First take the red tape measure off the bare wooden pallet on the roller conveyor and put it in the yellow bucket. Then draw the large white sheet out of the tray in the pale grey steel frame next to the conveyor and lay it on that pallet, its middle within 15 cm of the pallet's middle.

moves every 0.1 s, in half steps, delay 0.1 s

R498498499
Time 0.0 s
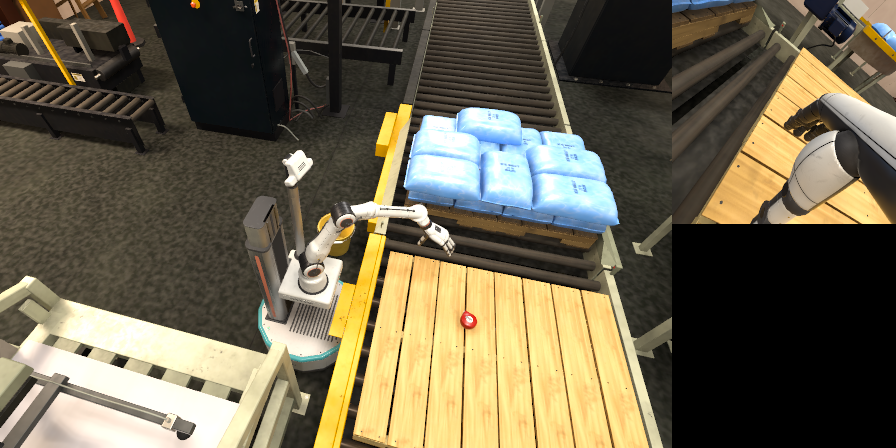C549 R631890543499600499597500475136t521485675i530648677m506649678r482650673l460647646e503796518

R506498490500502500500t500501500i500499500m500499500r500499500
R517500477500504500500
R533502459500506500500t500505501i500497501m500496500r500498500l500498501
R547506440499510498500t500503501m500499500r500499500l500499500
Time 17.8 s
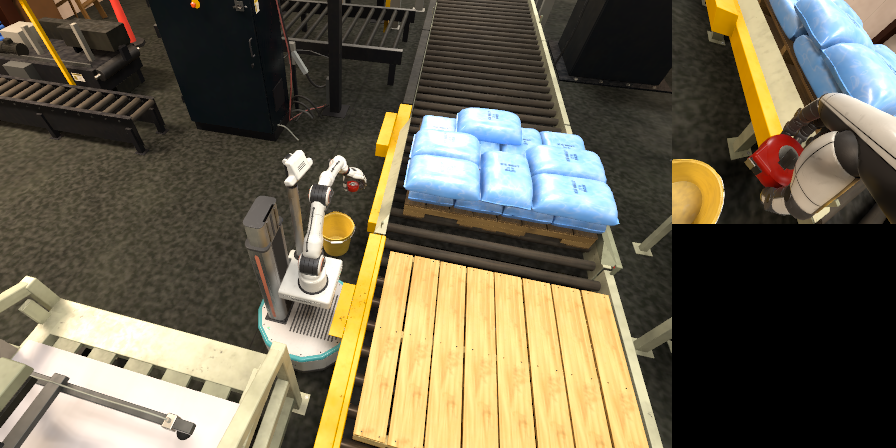C549 R519901678499600497584502555075t522519677i531616678m506615678r482608673l461611655e474805560

R400476530505482497500
R413478524504482499500
R430482516504486501500
R453488510504490501500
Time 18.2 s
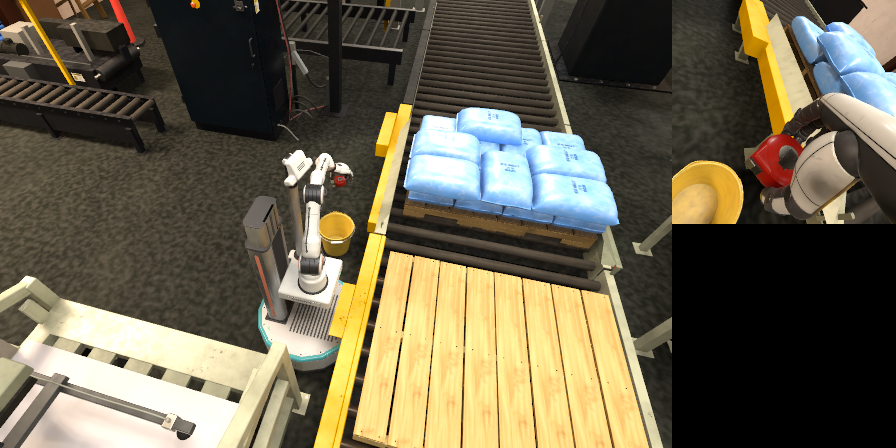C549 R499897685503600500575498566075t522519677i531616678m506615678r482608673l461611655e467804560

R474492505502494501500
R490494501
hold
hold
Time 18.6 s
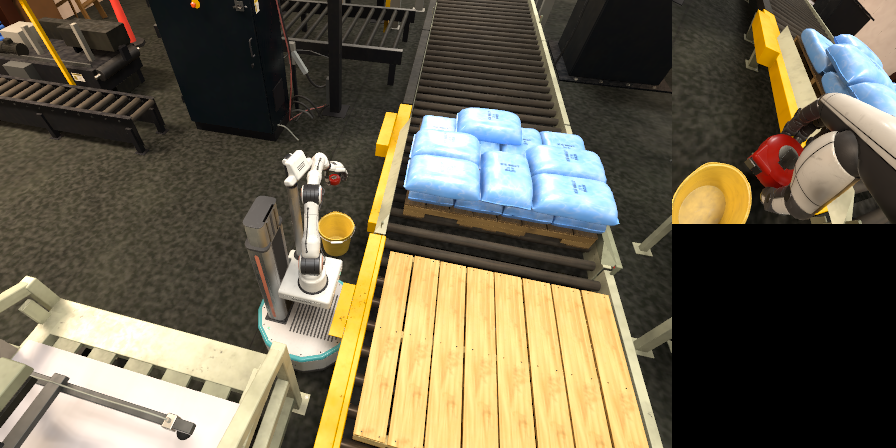C549 R491896687503600502572497570075t522519677i531616678m506615678r482608673l461611655e465803559

hold
hold
hold
R503496497
hold
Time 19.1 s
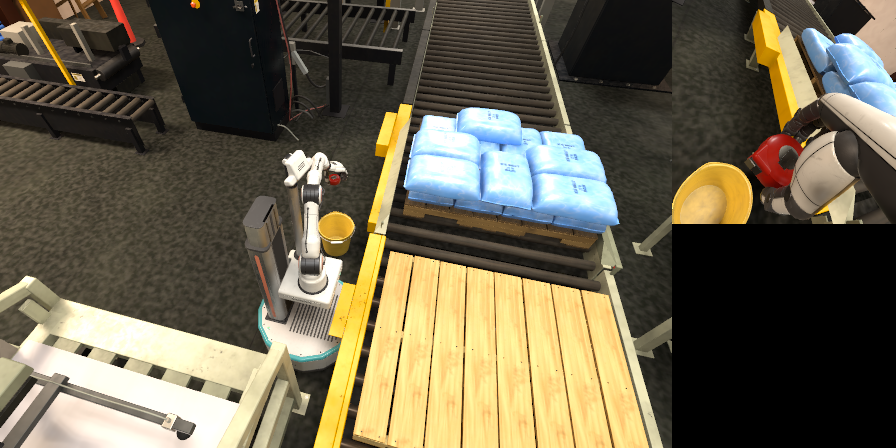C549 R491896687502600502572497570075t522519677i531616678m506615678r482608673l461611655e465803559

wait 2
R501496498
R501502498e500508500
R501514498e501518502
R501526498e501530502
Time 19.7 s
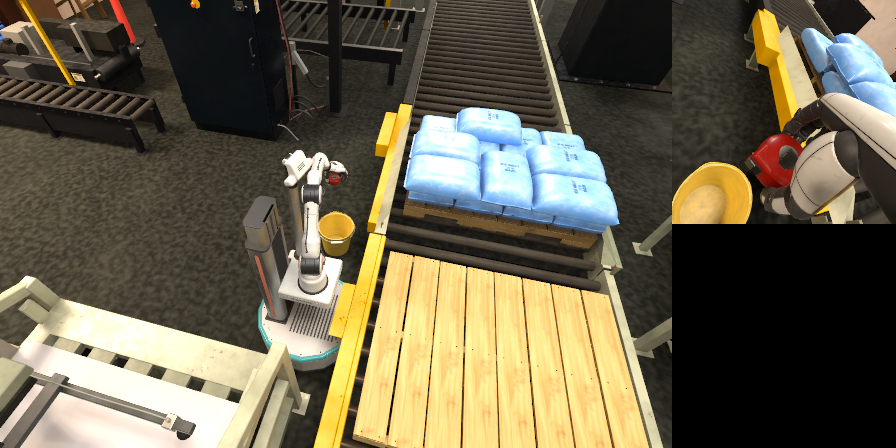C549 R492897687502600502572497570075t522519677i531616678m506615678r482608673l461611655e465805559

R499534498e501538502
R499542498e501542502
R499548498e501544504
R501542498e501542502
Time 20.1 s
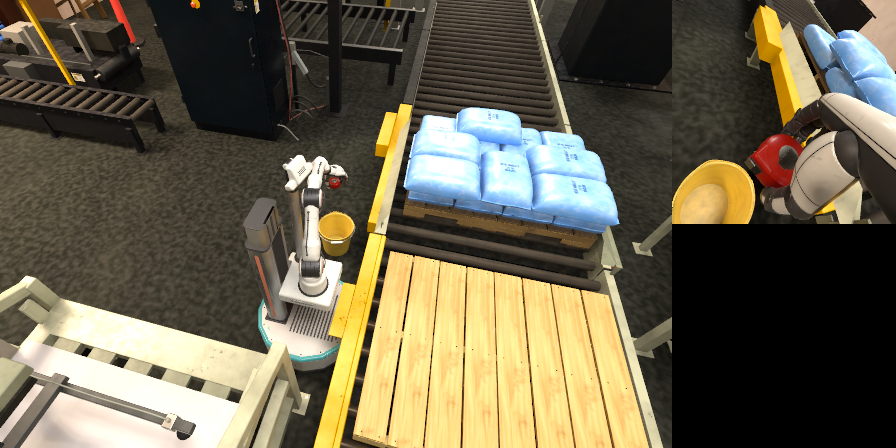C549 R491905687502600502572497570075t522519677i531616678m506615678r482608673l461611655e465811559

R501534498e501540502
R501534498e501540502
R499534498e501542502
R499536498e501542502
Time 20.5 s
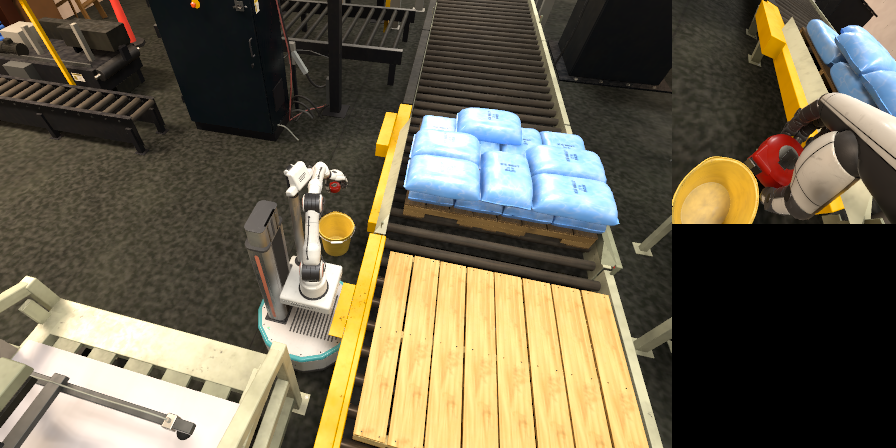C549 R492914687502600502572497570075t522519677i531616678m506615678r482608673l461611655e465820559

R499536498e501542502
R501536498e501542502
R502536499e501542502
R502538499e501542502
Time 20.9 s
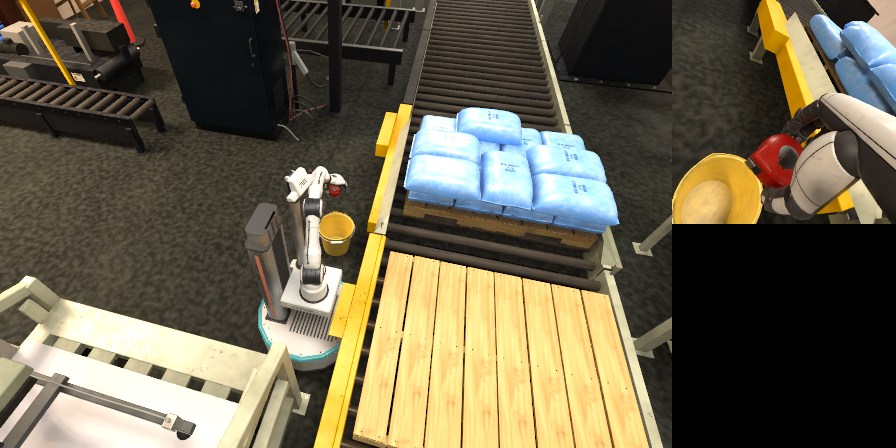C549 R492923687502600502572497570075t522519677i531616678m506615678r482608673l461611655e465829559

R499536498e501542502
R499536498e500542500
R499536498e500542500
R501536498e501542502
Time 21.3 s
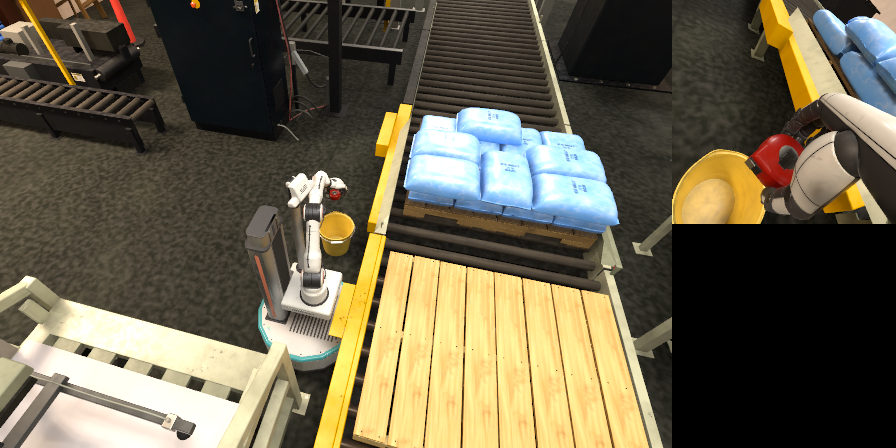C549 R492933687502600502572497570075t522519677i531616678m506615678r482608673l461611655e465840559

R501536498e501542502
R500536500e501542502
R500536500e501542502
R499532498e500540500
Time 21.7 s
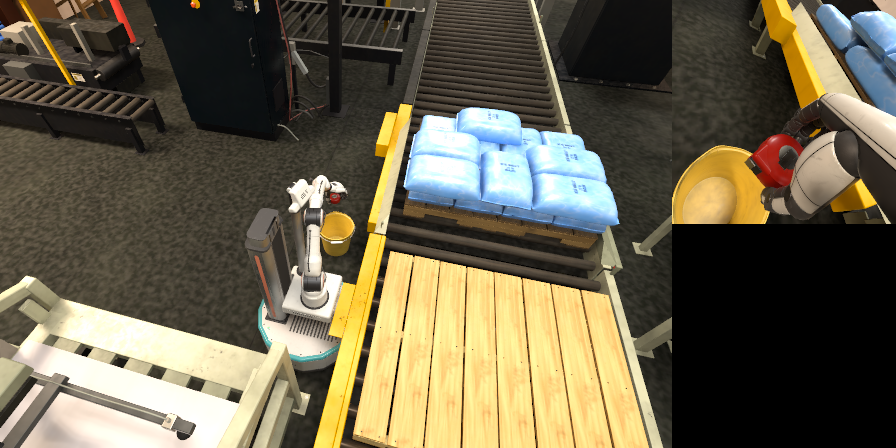C549 R492941687502600502572497570075t522519677i531616678m506615678r482608673l461611655e465847559

R501522498e499538498
R499510498e500524500
hold
hold
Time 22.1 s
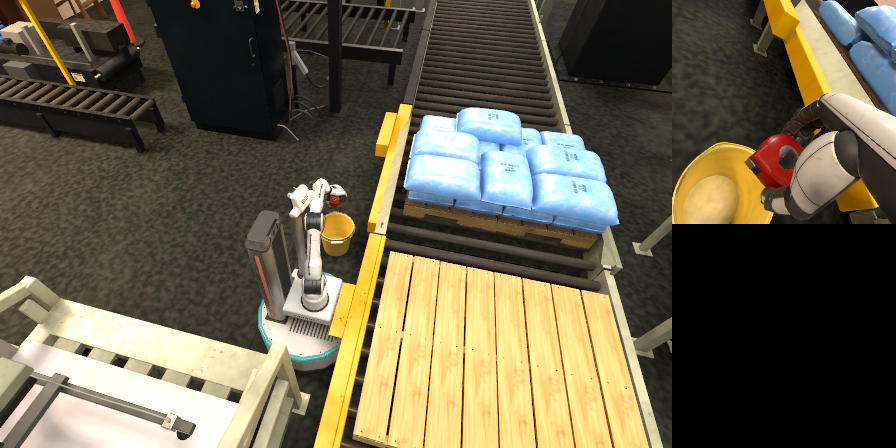C549 R492947687502600502572497570075t522519677i531616678m506615678r482608673l461611655e465854559

R502496499
hold
hold
R502514501500496500500
R504534507499492498500
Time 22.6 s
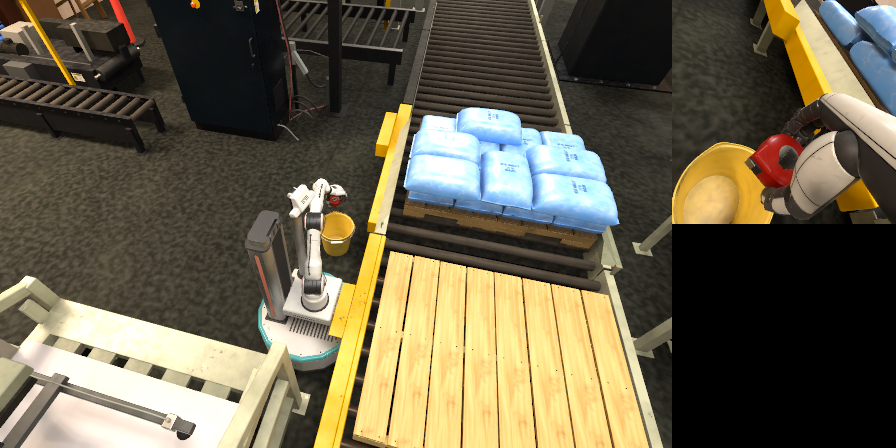C549 R492947687502600502571497570075t522519677i531616678m506615678r482608673l461611655e465854559

R504558507498490499500t503531495i498479497
R501574504496488501500
R499586498494490502500
R498588494494490502500
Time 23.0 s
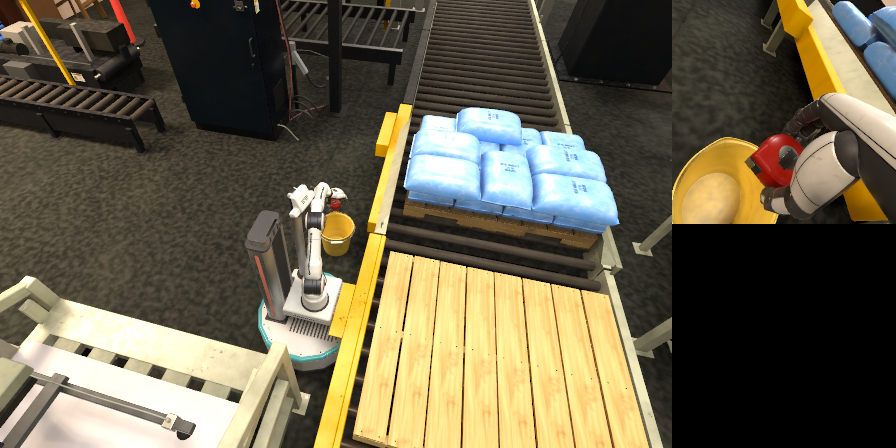C549 R492959688503600500566499575075t522519677i530616678m506614678r482608673l461611655e466858563

R498590492495490503500
R497590490495492503500
R494592493495494505500
R493590496495494505500
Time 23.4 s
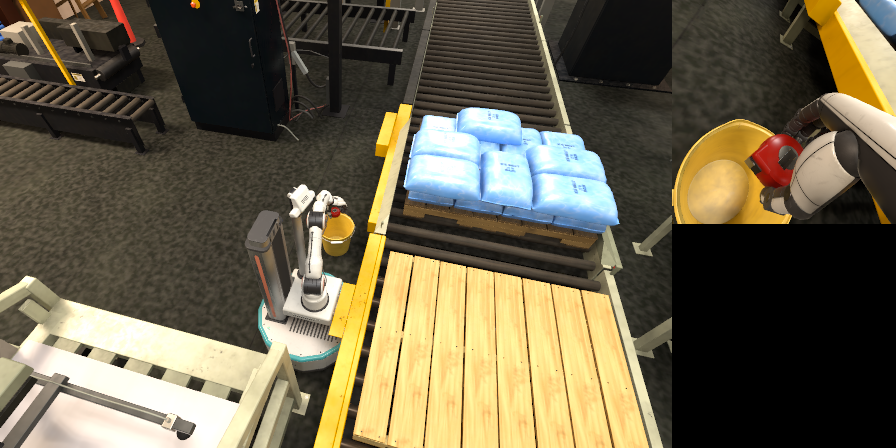C549 R491982686501600493560505580075t523519677i529616678m505614678r482608673l461611655e468866571

R494590500495494505500
R495590503498496507500
R496588507500498506500t500531495
R495588512500500508500
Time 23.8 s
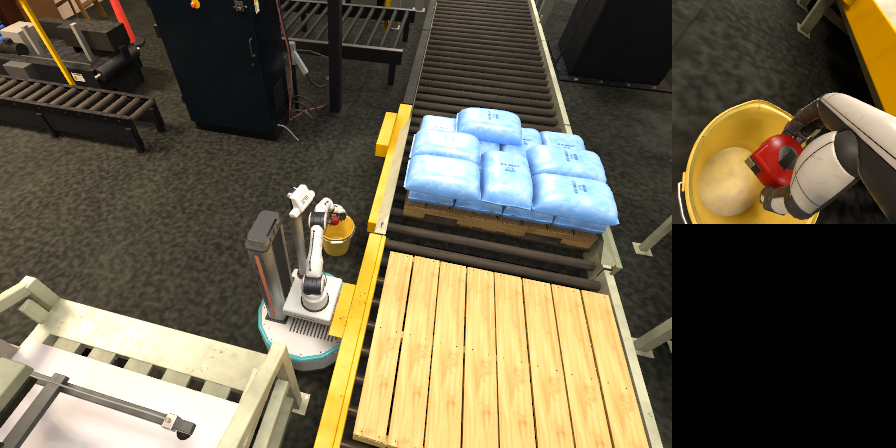C549 R489999686496599489557511582075t523519677i529616678m505614678r482608673l461611655e470877580

R496588516502502508500
R496588516503506510500
R494586516503510512500
R494588516503512512500
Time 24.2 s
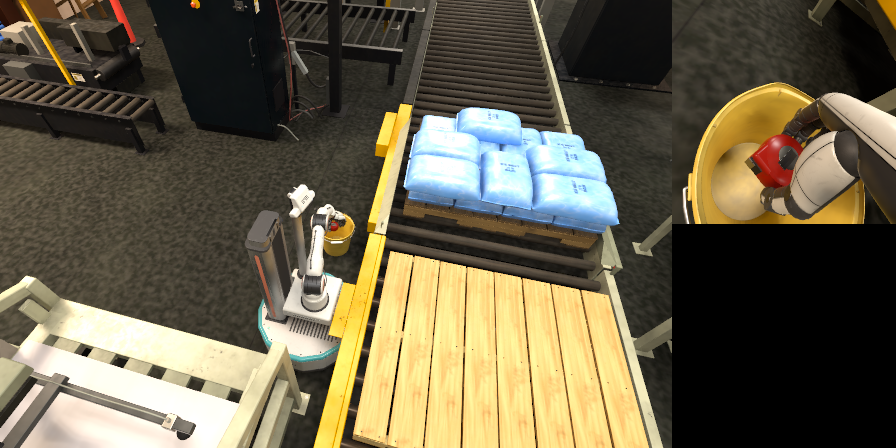C549 R488999689489599489558516580075t522519677i529616678m505614678r482608673l461611655e471892587

R495588514505516513500
R496586509506518515500
R495576505504520515500
R497566503504522515500
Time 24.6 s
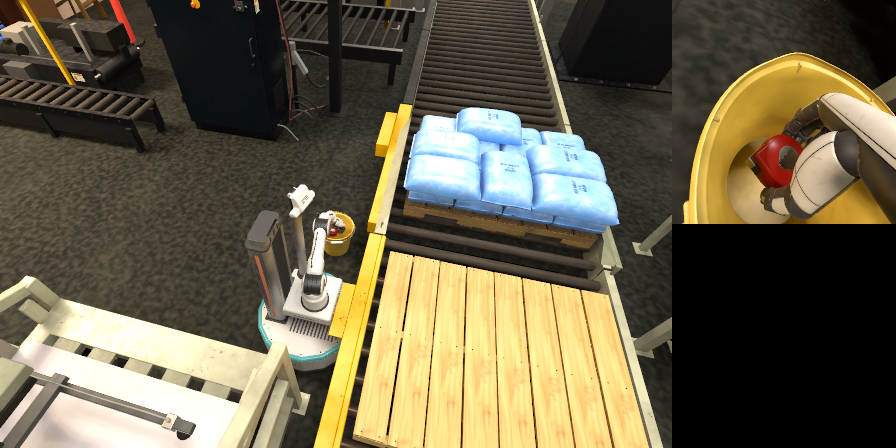C549 R486999692479597491564520574075t522519677i529616678m505614678r482608673l461611655e473904591

R501554502505520513500
R502552499505520511500
R502542499503518510500
R502536499503516510500
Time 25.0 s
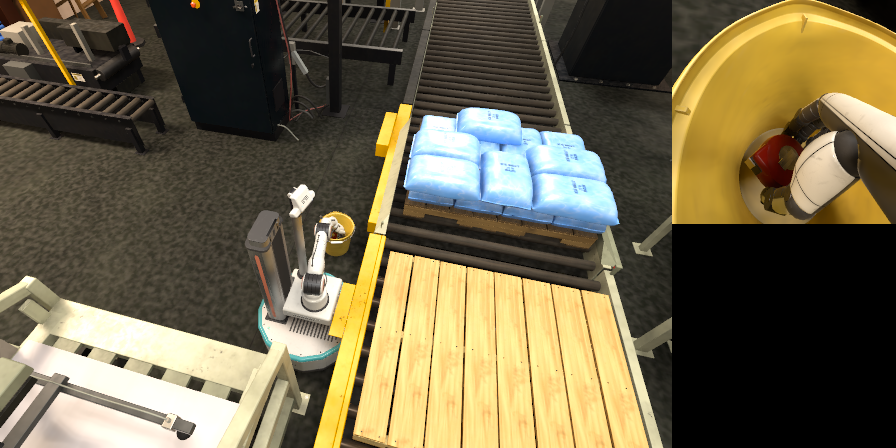C549 R485999692468595497572526564075t522519677i529616678m505614678r482608673l461611655e474916593

R502534499503514510500
R501532498502514508500
R503522497503510505500
R503512497503506503500
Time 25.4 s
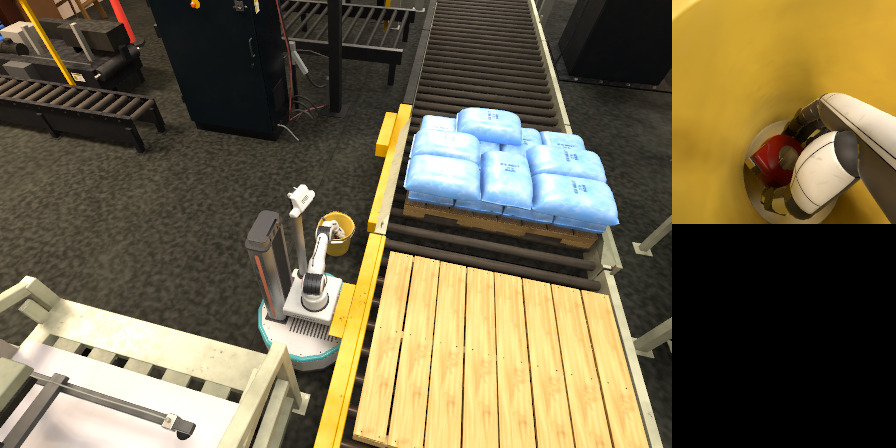C549 R485999692461592502577531556075t522519677i529616678m505614678r482608673l461611655e475924593

R501504498501504502500
hold
hold
hold
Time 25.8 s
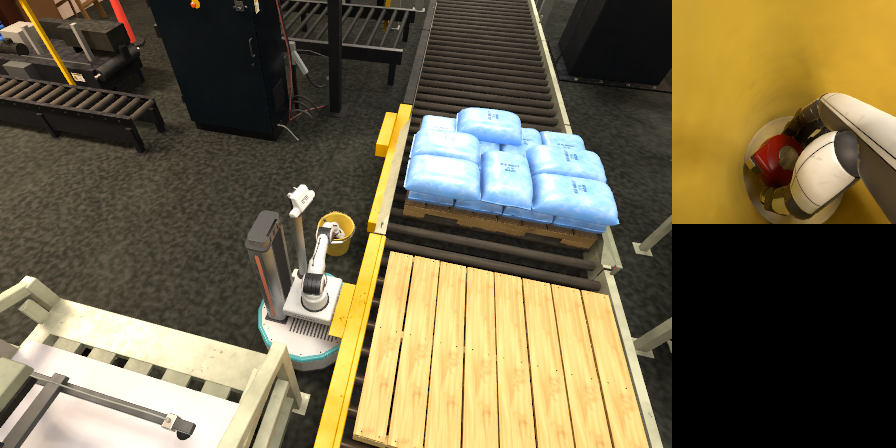C549 R485999692460591504578532554075t522519677i529616678m505614678r482608673l461611655e476926593

hold
R500496500
R501496502
hold
R500496500
hold
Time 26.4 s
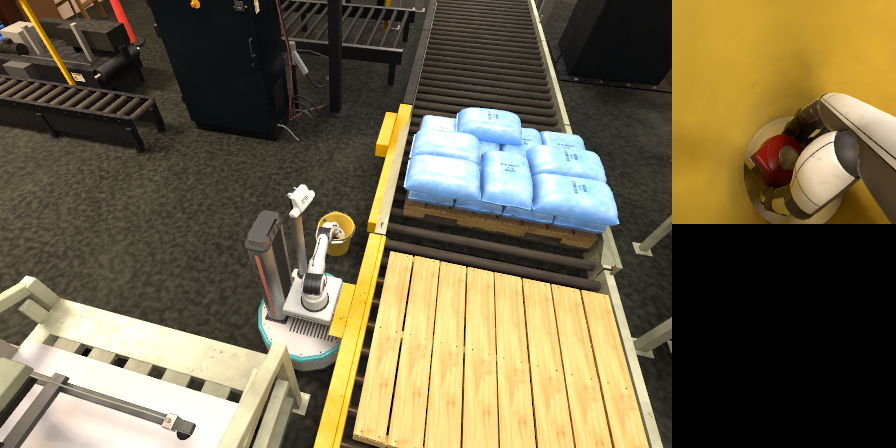C549 R485999692460592504578532554075t522519677i529616678m505614678r482608673l461611655e476926593

hold
R500498500t500516498i500490499m501494499
Rt499500500i500499500m500499500
Rt500499500i500501500m500501500r500501500l500501500
Rt500499500i500501500m500501500r500502500l500502500
Rt501499500i500502500m500502500r500503500l500503500
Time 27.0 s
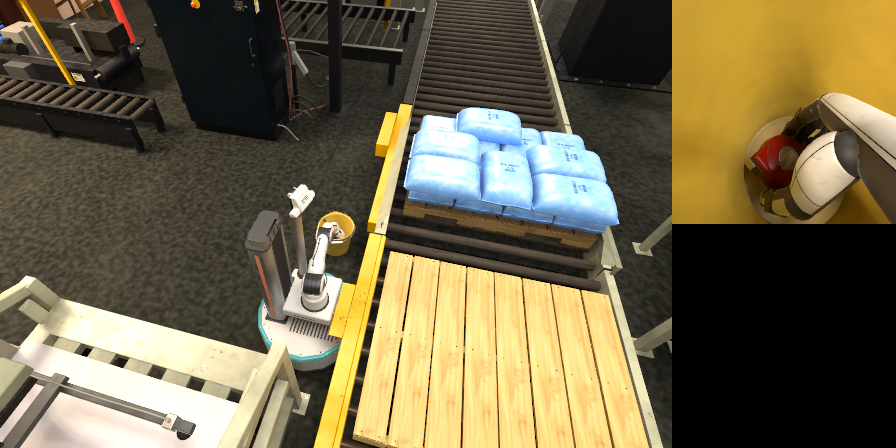C549 R485999692460592504578532554078t521517677i530617678m505615678r482608673l461611655e476927593

Rt501498500i500502500m500502500r500504500l500504500
Rt500493500i500506500m500506500r500512500l501509500
Rt500494500i500504500m500505500r500512500l501509501
Ri500501500
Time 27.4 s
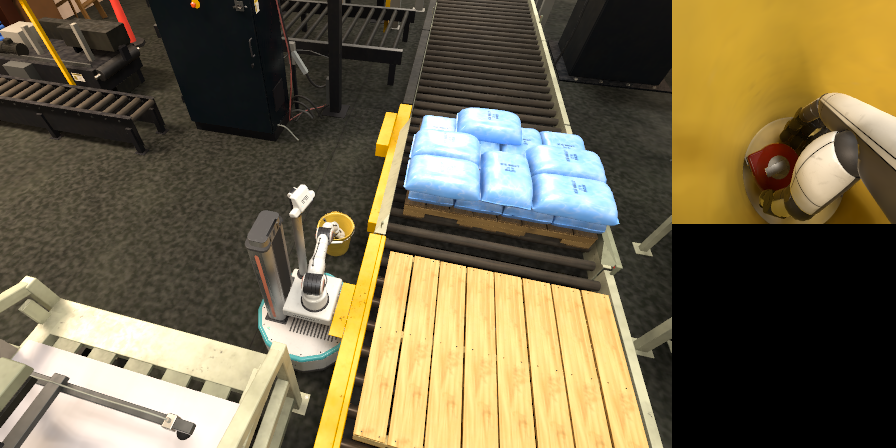C549 R485999692460592504578532554088t521512677i530622678m505621678r482618673l461620655e476926593

Rt500499500l500502500
R498490501499498498500l500502499
R498478501499492496500
R499462502500486492500t500501500
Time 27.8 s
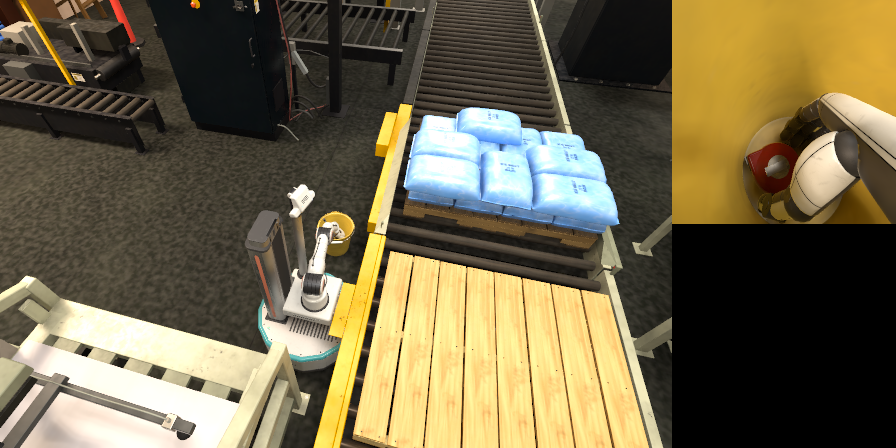C549 R485999692460592503578532554091t521510677i530622678m505622678r482623673l461624655e476926593

R499456502499484488500
R497444505499480488500
R499436502498478486500
R500424500498476484500t500502500i500499500m500499500r500498500l500499500
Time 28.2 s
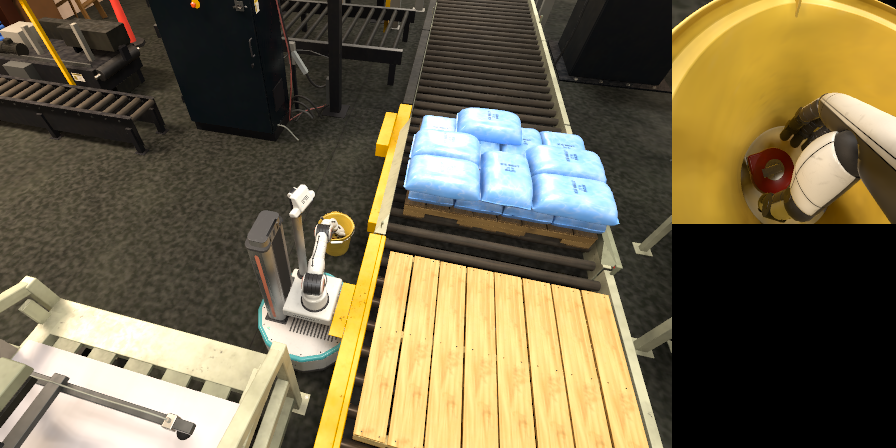C549 R485999693469595498572525565090t521511677i530622678m505622678r482623673l461625655e474914593

R501408498495474483500t500508500i500496500m500498500
R506398492495476481500t500505500i500495500m500495500r500495500l500495500
R507396488495478483500t500504500i500495500m500495500r500495500l500494500
R506394484496482485500t500504500i500495500m500495500r500495500l500495500
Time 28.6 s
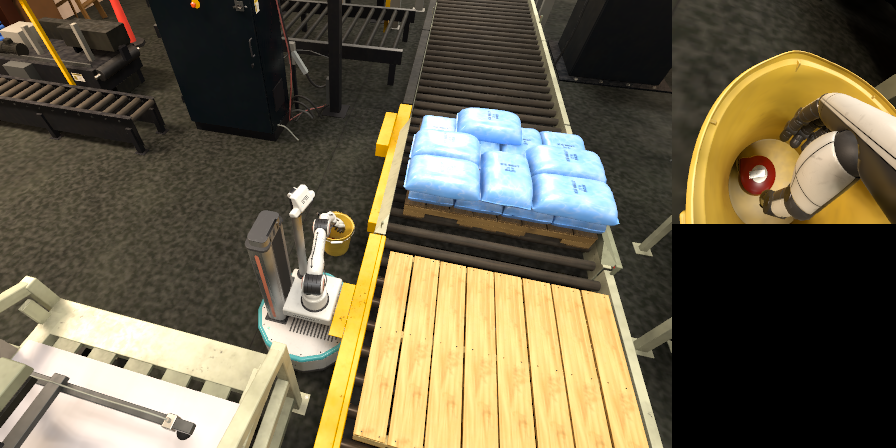C549 R486999692482598492563518576082t521516677i530618678m505620678r482620673l461623655e472901590

R508394482496488486500i500495500m500495500r500495500l500496500
R508392482497492488500t499500500i500499500m500499500
R508394482497496490500t500508499i500496499m500497499
R506394484500500492500t500501500i500499500m500498500
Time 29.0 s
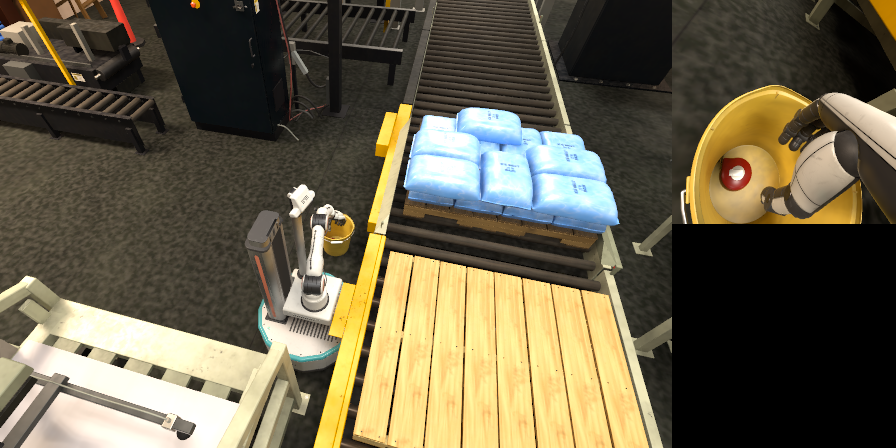C549 R489999688494599490557511582074t521519677i530613678m505614678r482613673l461616655e470879581

R507394486502504493500t501506500i500496500m500497500
R508392492503504495500t500497500i500501500m500499500
R508392498503506495500t500498500i500501500
R507396502505508495500m500501500
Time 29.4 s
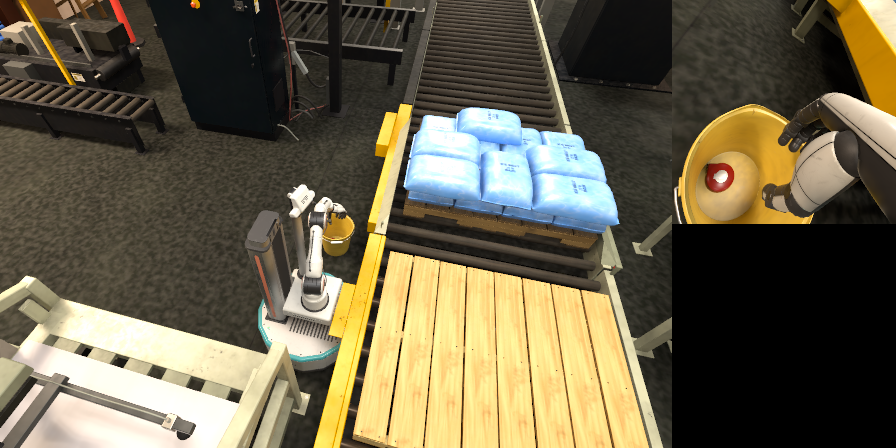C549 R490991686499600493558506581066t522524677i530610678m505611678r482613673l461616655e468868573

R505398505505508497500
R504406507506508498500
R503426505504506499500
R503450503503504497500
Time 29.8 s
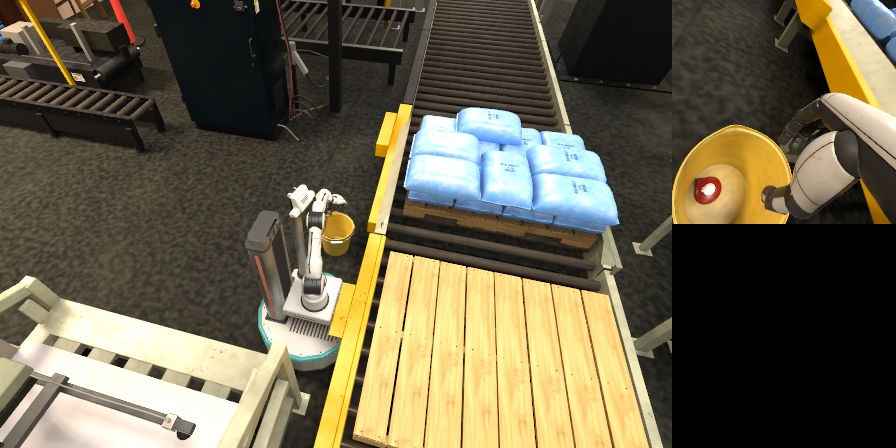C549 R492970687502600498563500577070t521521676i530612678m505612678r482613673l461616655e467860566

R501472502502504499500
R500486500
hold
hold
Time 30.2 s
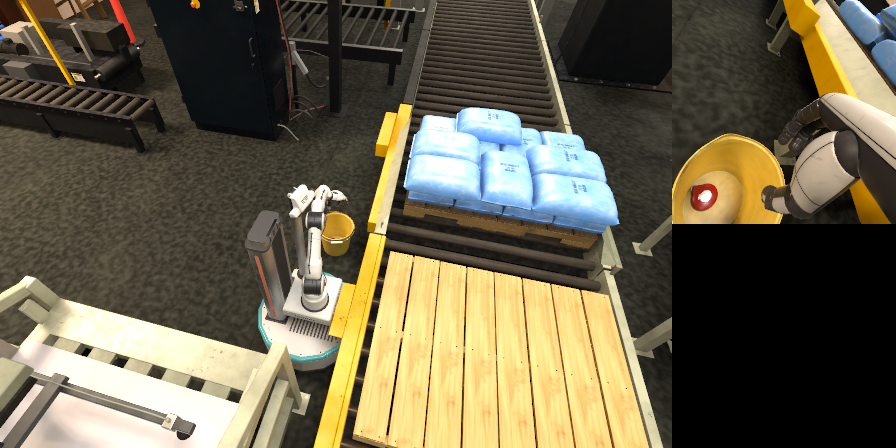C549 R492962688502600500565499576070t521521676i530612678m505612678r482613673l461616655e466858564

hold
R500496500
R499488498e501492502
R499478498e501482502
R500468500e501472502
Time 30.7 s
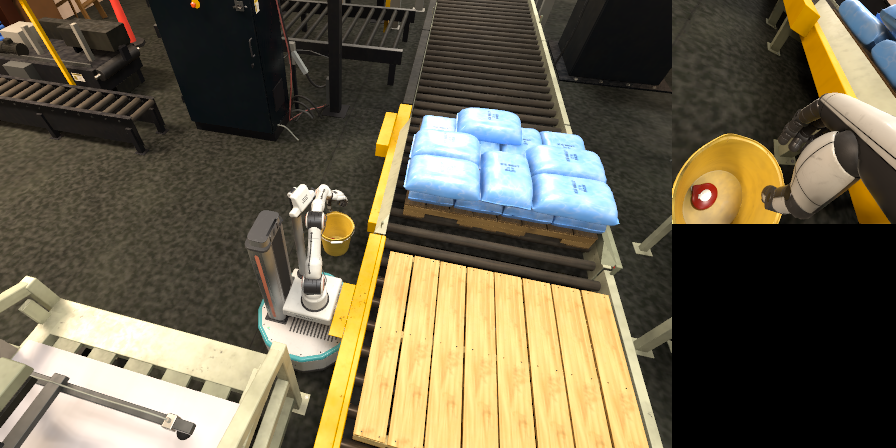C549 R492960688502600500565499576070t521521676i530612678m505612678r482613673l461616655e466856564

R500462500e501464502
R502452499e500458500
R501446498e499456498
R499448498e499458498
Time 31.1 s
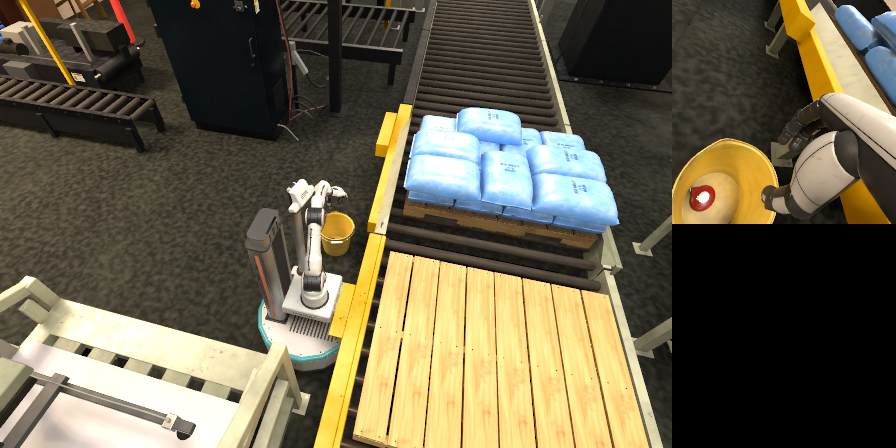C549 R492950688502600500565499576070t521521676i530612678m505612678r482613673l461616655e466847564

R499452498e500460500
R500460500e501464502
R502460499e501464502
R501460498e501462502
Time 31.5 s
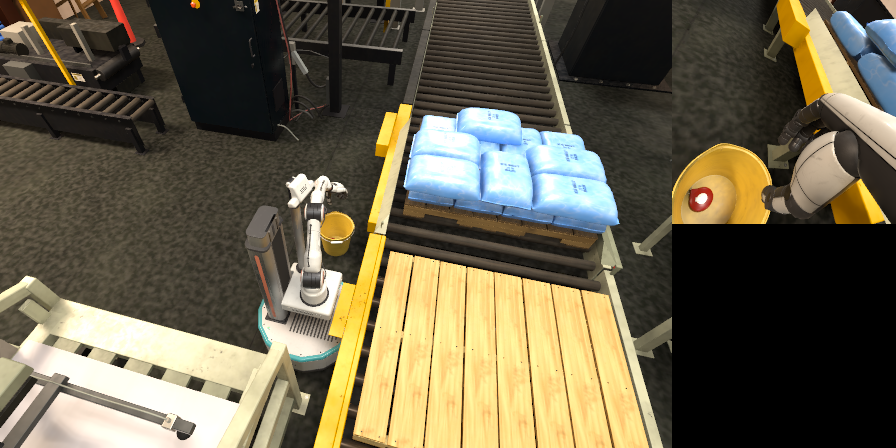C549 R492941688502600500565499576070t521521676i530612678m505612678r482613673l461616655e466839563

R501460498e501462502
R499460498e501462502
R500460500e499462502
R500458500e501462502
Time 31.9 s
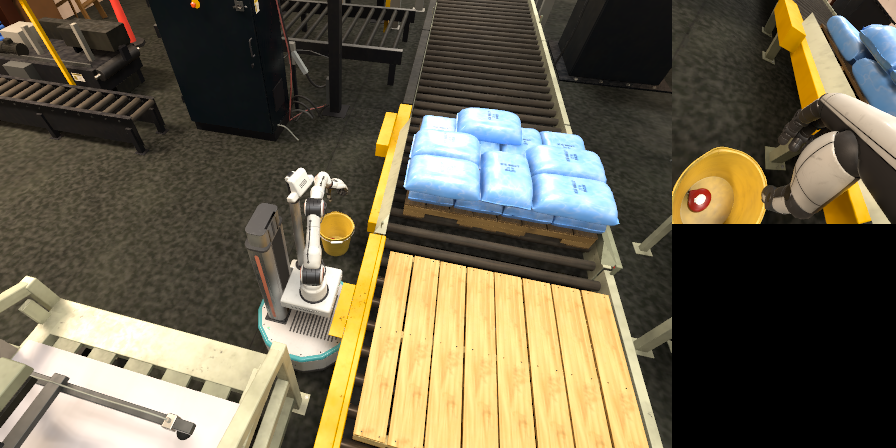C549 R492933688502600500565499576070t521521676i530612678m505612678r482613673l461616655e466832563

R501460498e501462502
R501458498e501462502
R499456498e501460502
R499458498e501460502
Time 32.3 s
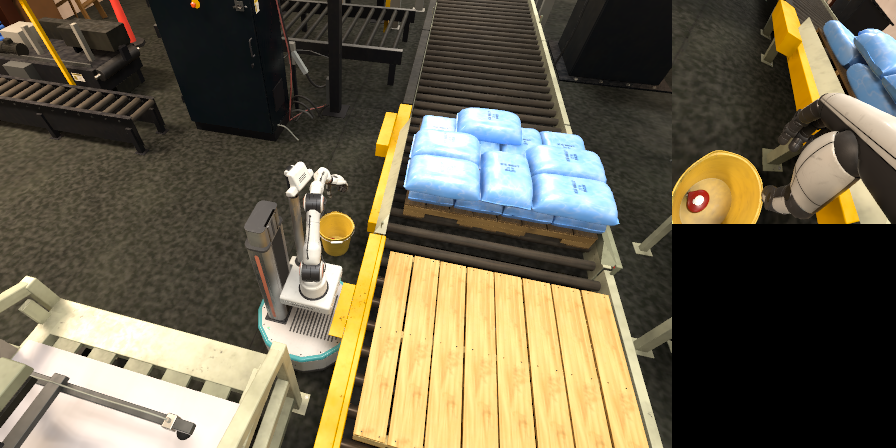C549 R492923688502600500565499576070t521521676i530612678m505612678r482613673l461616655e466821563

R499456498e501460502
R502458499e501462502
R502456499e501462502
R501460498e501462502
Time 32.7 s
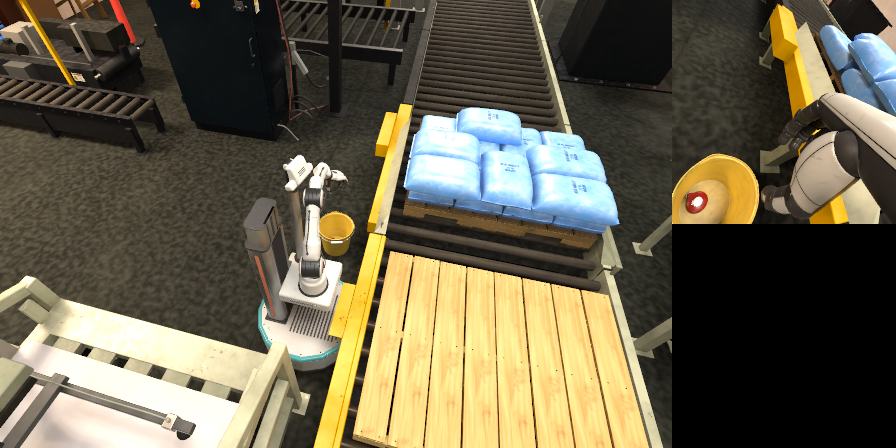C549 R492915688502600500565499576070t521521676i530612678m505612678r482613673l461616655e466814563

R499458498e501462502
R499462498e499464504
R499468498e500464506
R501480498e500474506
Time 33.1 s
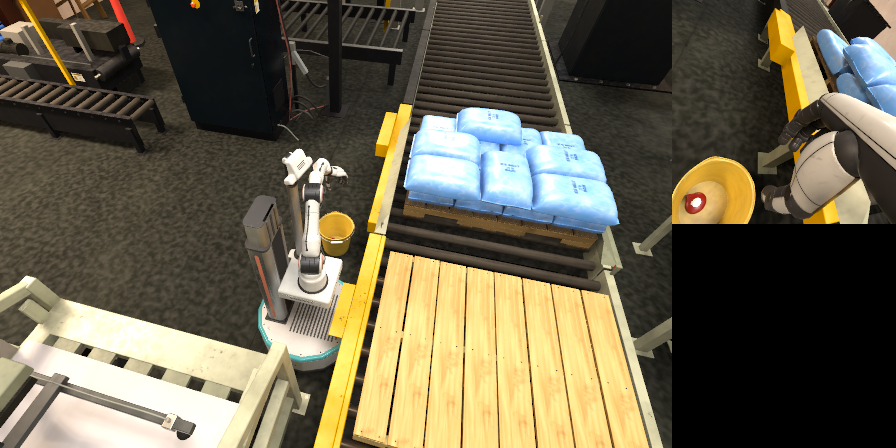C549 R492907688502600500565499576070t521521676i530612678m505612678r482613673l461616655e466805563

R501490498e501490504
hold
hold
hold
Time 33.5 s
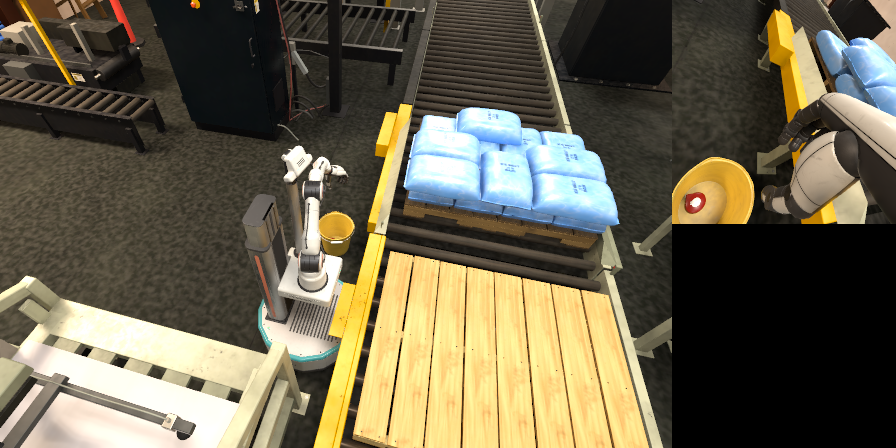C549 R492906688502600499565499576070t521521676i530612678m505612678r482613673l461616655e466802564

hold
R516496492500502500500t500501500i500499500m500499500r500499500l500499500
R536492480500506500500t500504500i500498500r500495500l500495500
R559490466499508502500t501514499i500493500m500496500
R573488454497512503500t500503500i500496500m500496500
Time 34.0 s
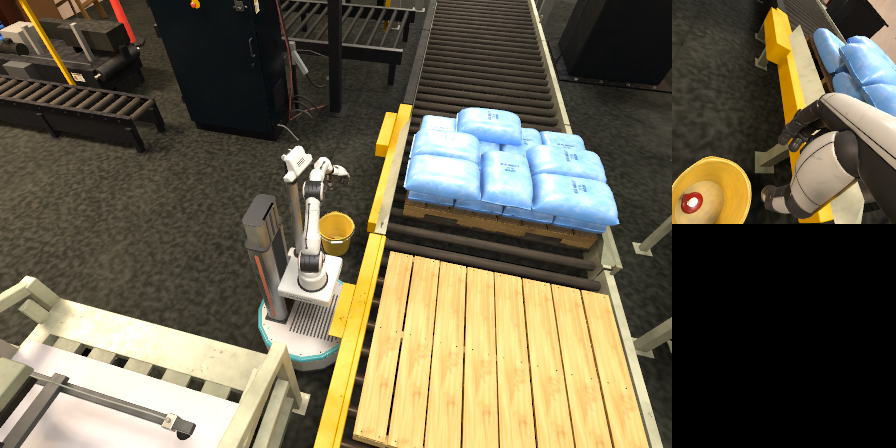C549 R497905685502600499567499574066t521524677i530611678m505611678r482610673l461613655e469800562

R583488445497514503500t500508499i500495500m500496500
R586490441497514503500t499496500i500501500
R588492434497516503500i500501500
R583494431497516503500t500495501
